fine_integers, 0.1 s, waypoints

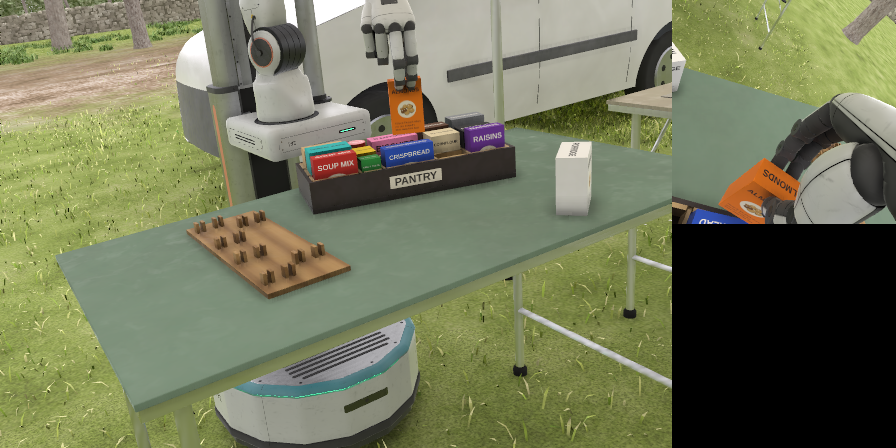R 487 87 258, 0 -2 -100, 86 -51 1, 27, tips 22 44 176, 33 93 178, 9 92 178, -15 61 79, -31 60 72. Base. Camera 1697 -748 491, -83 43 -34, 50 86 -12
48705,8659,25835,27180,15505,-147,2747,2186,4387,17592,3321,9291,17754,900,9236,17753,-1471,6122,7949,-3131,5977,7248,0,0,0

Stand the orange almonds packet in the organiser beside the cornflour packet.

49587,19084,24803,25470,18450,51,1360,2282,5980,17165,3266,8619,17563,840,8414,17458,-1506,6174,7913,-3003,5867,7396,-2,-18,0
